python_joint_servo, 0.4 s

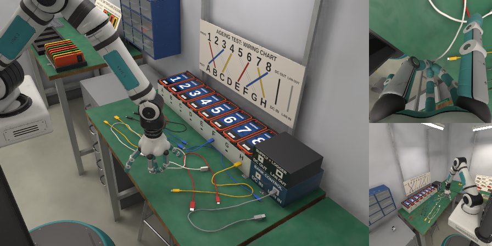R joints 38 37 114 0 29 61, 435 -293 77, 0 0 -100, -15 -99 0, 2, tips 0 -8 144, 100 -32 140, 6 7 144, -6 8 145, -96 -31 142. Torso joints 737. Base. Camera 82 -1090 861, 42 71 -57, 86 -51 -1
arm.servo_j([0.661, 0.643, 1.989, -0.006, 0.507, 1.069])
arm.gripper.move(0.002)
arm.move_thumb(0.000, -0.008, 0.144)
arm.move_index(0.100, -0.032, 0.140)
arm.move_middle(0.006, 0.007, 0.144)
arm.move_ring(-0.006, 0.008, 0.145)
arm.move_little(-0.096, -0.031, 0.142)
torso.move(0.737)
base.move(0.000, 0.000, 0.000)

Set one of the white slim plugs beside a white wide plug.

arm.servo_j([0.594, 0.463, 1.970, 0.006, 0.708, 1.104])
arm.gripper.move(0.000)
arm.move_thumb(0.000, 0.005, 0.135)
arm.move_index(0.098, -0.032, 0.141)
arm.move_middle(-0.003, -0.003, 0.137)
arm.move_ring(0.002, -0.003, 0.136)
arm.move_little(-0.090, -0.029, 0.145)
